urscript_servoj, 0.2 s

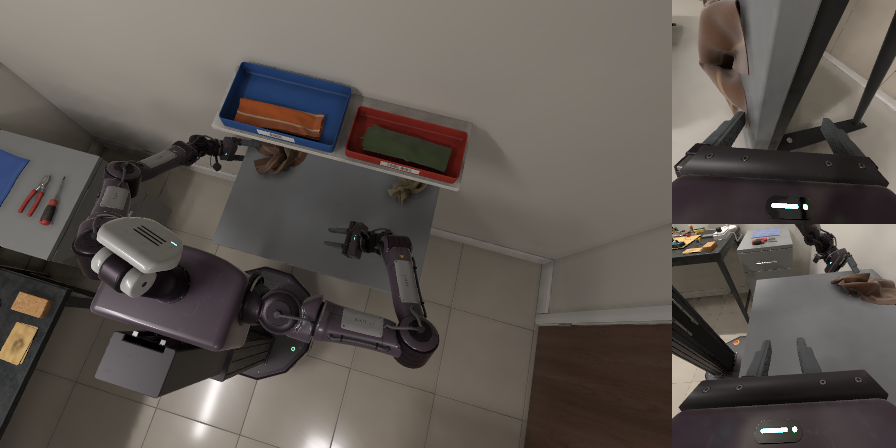R joints 107 91 -139 110 -40 46 23, 341 -253 871, 0 86 -50, 100 0 0, 36. L joints 57 32 -108 42 10 45 -22, 631 163 718, 36 -81 -46, -19 42 -89, 110. Torso joints 704. Base. Camera 62 -351 2041, 27 8 -96, 28 -96 0
servoj([1.8650, 1.5884, -2.4204, 1.9160, -0.6912, 0.8076, 0.3984]) # right
rq_move(172) # right
servoj([0.9952, 0.5648, -1.8855, 0.7400, 0.1831, 0.7893, -0.3905]) # left
rq_move(0) # left
set_torso([0.704])
set_base([0.000, 0.000, 0.0000])

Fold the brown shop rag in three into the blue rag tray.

servoj([1.8653, 1.5894, -2.4196, 1.9166, -0.6928, 0.8074, 0.3981]) # right
servoj([0.9930, 0.5708, -1.8864, 0.7264, 0.1802, 0.8044, -0.3920]) # left
rq_move(1) # left
set_base([0.000, 0.000, 0.0005])
